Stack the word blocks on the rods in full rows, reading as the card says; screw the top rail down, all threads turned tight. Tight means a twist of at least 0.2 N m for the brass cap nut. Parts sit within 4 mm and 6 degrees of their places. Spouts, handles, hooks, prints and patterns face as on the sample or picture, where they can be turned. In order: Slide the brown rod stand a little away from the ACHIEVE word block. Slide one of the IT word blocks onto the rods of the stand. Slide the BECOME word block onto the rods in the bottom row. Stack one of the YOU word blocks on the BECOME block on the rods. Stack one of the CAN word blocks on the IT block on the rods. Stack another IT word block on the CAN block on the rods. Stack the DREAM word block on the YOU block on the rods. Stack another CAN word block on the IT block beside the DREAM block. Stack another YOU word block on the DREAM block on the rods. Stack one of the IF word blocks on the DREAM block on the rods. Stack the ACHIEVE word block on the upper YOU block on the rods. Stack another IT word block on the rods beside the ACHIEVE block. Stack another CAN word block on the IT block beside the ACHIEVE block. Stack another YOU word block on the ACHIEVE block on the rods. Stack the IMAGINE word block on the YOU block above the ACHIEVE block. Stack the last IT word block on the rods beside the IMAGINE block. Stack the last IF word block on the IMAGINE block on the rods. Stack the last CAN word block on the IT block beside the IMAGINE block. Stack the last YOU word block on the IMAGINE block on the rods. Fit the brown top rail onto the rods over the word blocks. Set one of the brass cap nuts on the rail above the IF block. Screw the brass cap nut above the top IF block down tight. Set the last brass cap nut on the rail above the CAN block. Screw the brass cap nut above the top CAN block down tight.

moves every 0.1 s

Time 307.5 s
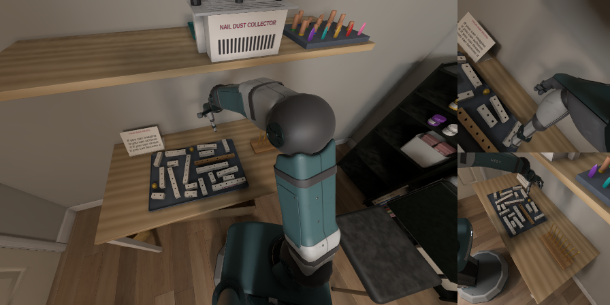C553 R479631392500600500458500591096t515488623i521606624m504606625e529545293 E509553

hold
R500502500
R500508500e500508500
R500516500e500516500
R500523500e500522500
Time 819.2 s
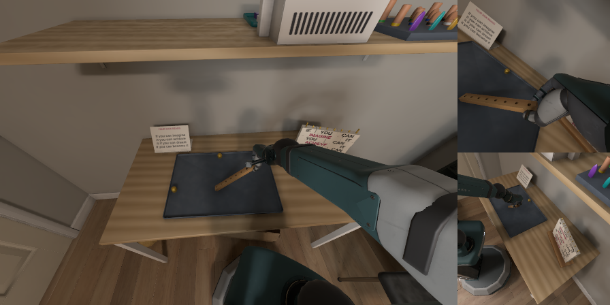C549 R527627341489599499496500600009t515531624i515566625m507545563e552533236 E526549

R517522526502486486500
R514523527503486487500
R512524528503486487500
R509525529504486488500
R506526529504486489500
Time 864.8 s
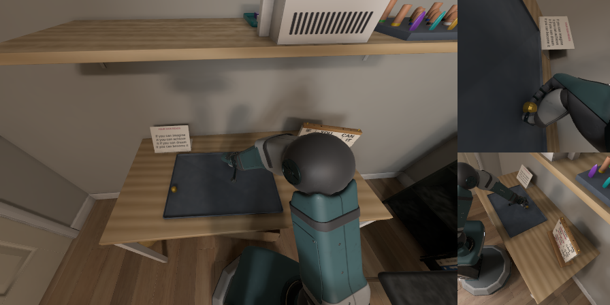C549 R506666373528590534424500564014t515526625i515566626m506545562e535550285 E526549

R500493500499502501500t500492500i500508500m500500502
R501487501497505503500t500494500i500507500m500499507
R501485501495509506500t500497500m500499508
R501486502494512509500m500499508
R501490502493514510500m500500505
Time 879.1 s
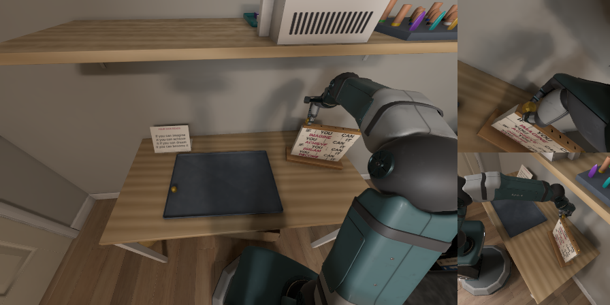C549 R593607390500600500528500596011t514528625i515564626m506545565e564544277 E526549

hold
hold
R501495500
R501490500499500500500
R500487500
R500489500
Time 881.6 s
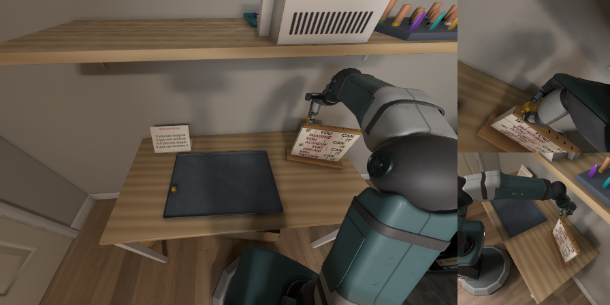C549 R593604390500600499528501596011t514528625i515564626m506545565e564544277 E526549

R500496500
R500493500501500500500
R500493500
R500495500
R500496501
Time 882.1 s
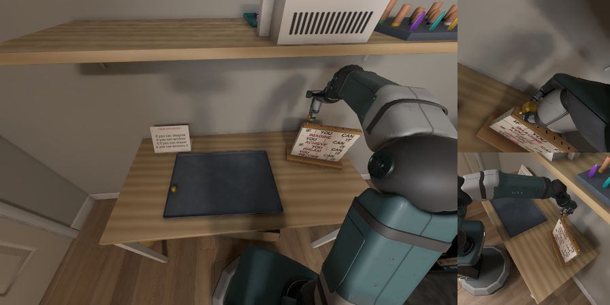C549 R593602391500600500528500596011t514528625i515564626m506545565e564544277 E526549

R500497500
hold
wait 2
R500500500
R500502500
R500504500
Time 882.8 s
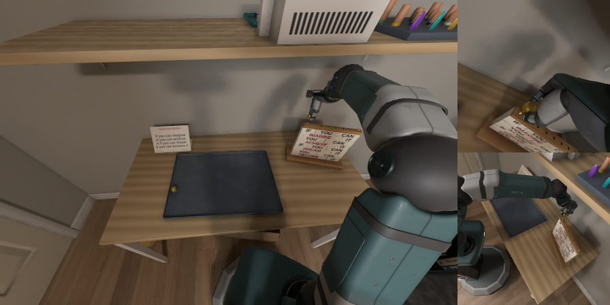C549 R593602391500600500528500596011t514528625i515564626m506545565e564544277 E526549

R500505500
R500505500
R500505499
R500505499t502509498
R500504500
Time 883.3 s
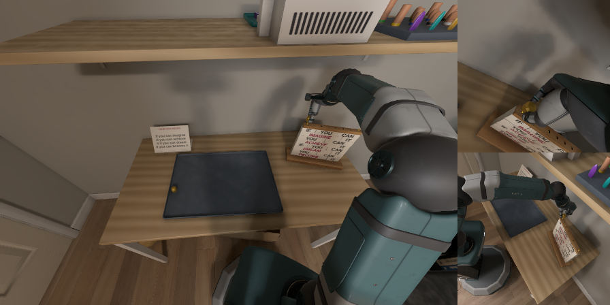C549 R593605390500600500528500596011t515528625i515564626m506545565e564544277 E526549

R500505500
R500505500
R500504500
R500504500
R500504500
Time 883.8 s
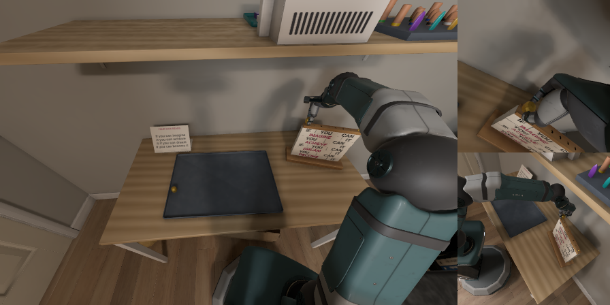C549 R593607391500600500528500596011t515528625i515564626m506545565e564544277 E526549

R500504499
R500503500
R500502500
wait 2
Rt500503499i500497499m500500501
Rt500496500i500504500m500500502
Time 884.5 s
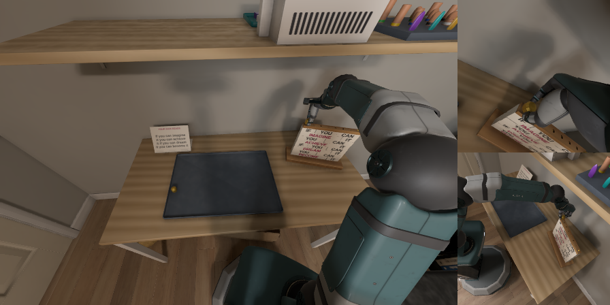C549 R593608390500600500528500596012t515528625i515565626m506545565e564544277 E526549

Rt499495500i502504500m500500503
Rt493497500i507502500m500500503
Rt487502500i512498500m500500503
Rt485507500i513494500
Rt490508500i509493500m500500502
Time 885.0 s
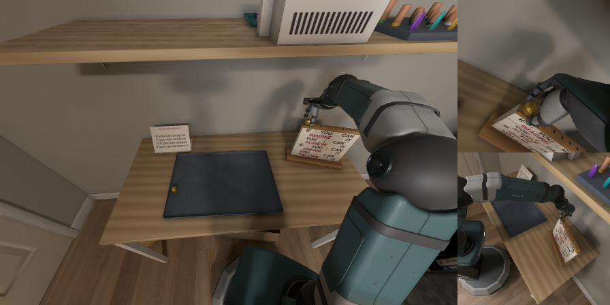C549 R593608390500600500528500596014t503527625i527565626m506545569e564544277 E526549

Rt498508500i503492500
Rt504509500i497491499
Rt507509500i495491498m500500501
Rt507505500i495494498
Rt507504499i496496498
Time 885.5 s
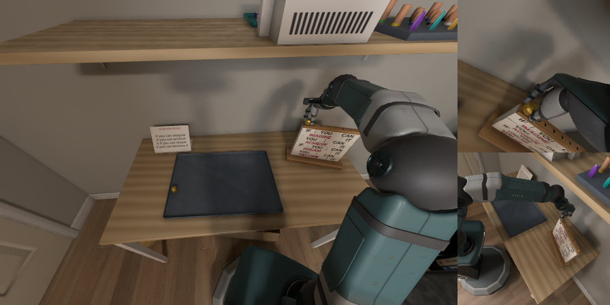C549 R593608390500600500528500596003t501534625i528558626m506545571e564544277 E526549

Rt508504499i495496498
Rt509504499i495496498
Rt510504499i494496498
Rt510505499i494495498
Rt510506499i494495498m500500501
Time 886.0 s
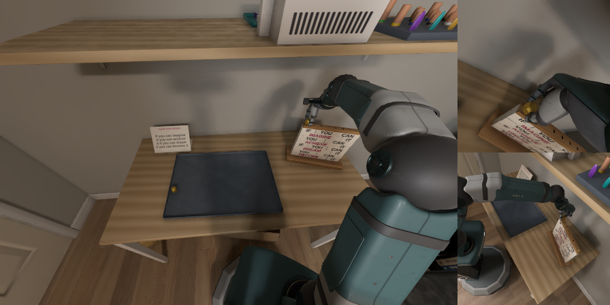C549 R593608391500600500528500596009t507530625i522562626m506545571e564544277 E526549

Rt509507498i495494498
Rt508508498
Rt504499500i497501500
Rt502496500i498504500
Rt501496500i500505500
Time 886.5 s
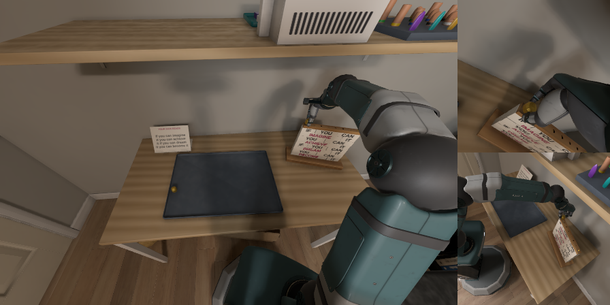C549 R593608391500600500528500596014t514527625i515565626m506545572e564544277 E526549

Rt496497499i504503499
Rt490501500i510499500
Rt486505500i514495500
Rt487508500i512493500
Rt494508499i506492499
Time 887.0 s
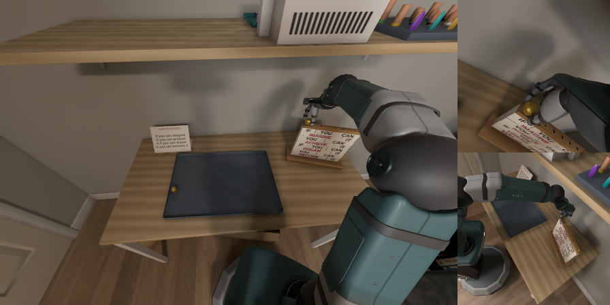C549 R593608390500600500528500596010t499529625i530562626m506545572e564544277 E526549

Rt502509500i499492499
Rt507509499i495491498
Rt508506500i495493499
Ri496495499
Rt507504500i495496499
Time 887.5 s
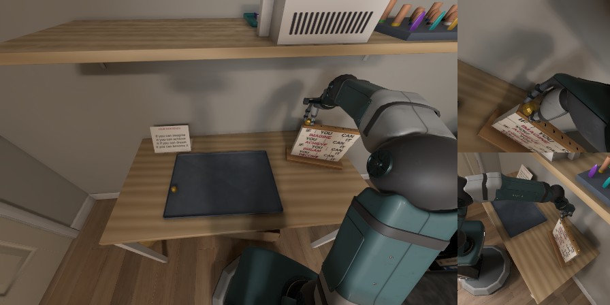C549 R593608391500600500528500596003t501534625i528558626m506545572e564544277 E526549

Rt509504499i495496498
Rt510504499i494496498
Rt511505499i494496498
Rt511506499i494495498
Rt510507498i494494498
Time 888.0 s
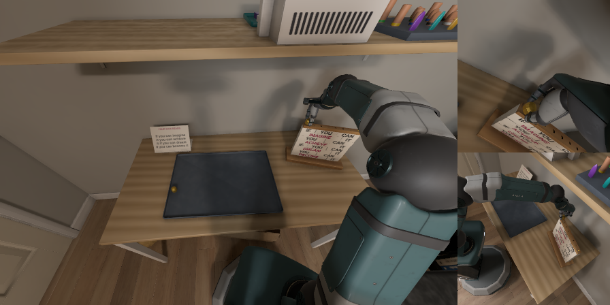C549 R593608391500600500528500596010t510529625i520563626m506545572e564544277 E526549

hold
Rt504500499i496500499
Rt502497499i498503499
Rt502496500i499505500
Rt499497500i503504500
